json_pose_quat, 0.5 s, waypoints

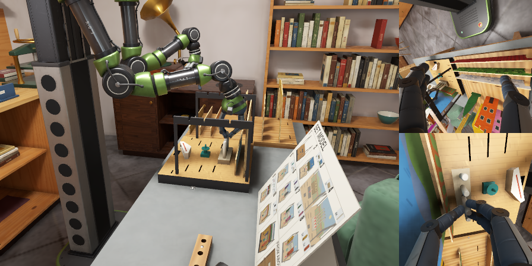R 554 -49 108, -15 1 -99, -99 0 15, 1, tips 0 -9 145, 12 9 146, -12 9 147. L 318 379 200, 0 -56 -83, 36 77 -53, 126, tips 0 75 146, 12 -74 147, -12 -75 147. Base. Camera 658 -1084 529, -19 91 -38, 98 20 0
{"right": {"position": [0.554, -0.049, 0.108], "rotation": [0.047, 0.705, -0.706, -0.057], "gripper": 0.001, "thumb": [0.000, -0.009, 0.145], "index": [0.012, 0.009, 0.146], "middle": [-0.012, 0.009, 0.147]}, "left": {"position": [0.318, 0.379, 0.200], "rotation": [0.052, 0.174, 0.940, -0.289], "gripper": 0.126, "thumb": [0.000, 0.075, 0.146], "index": [0.012, -0.074, 0.147], "middle": [-0.012, -0.075, 0.147]}, "base": [0.000, 0.000, 0.000]}

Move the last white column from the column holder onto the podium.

{"right": {"position": [0.554, -0.048, 0.102], "gripper": 0.000, "thumb": [0.000, -0.007, 0.144], "index": [0.012, 0.007, 0.145], "middle": [-0.012, 0.007, 0.146]}, "left": {"position": [0.318, 0.379, 0.201], "middle": [-0.012, -0.074, 0.147]}}
